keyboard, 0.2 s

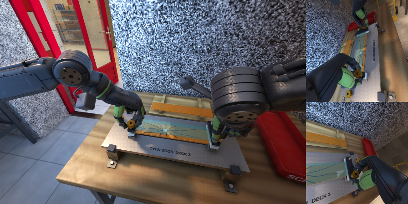R 193 297 234, -1 100 0, 77 1 64, 19, tips 15 30 124, 24 65 125, 6 64 125, -10 40 63, -21 39 57. L -70 298 285, -1 100 0, -93 -1 -37, 22, tips 15 -26 124, 24 -62 125, 7 -64 125, -10 -40 66, -21 -39 59. Base. Camera 430, 0 59 80, 100 0 0

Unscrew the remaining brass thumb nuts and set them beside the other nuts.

R> d1 r1 q20 l1 x15 thumb -1 -5 2 index 0 1 0 middle 0 1 0 ring 0 0 -2 little 1 1 -2 L> q20 x18 thumb 2 -16 -6 index -1 9 -3 middle 0 8 -4 ring 0 0 -1 little 0 0 -1
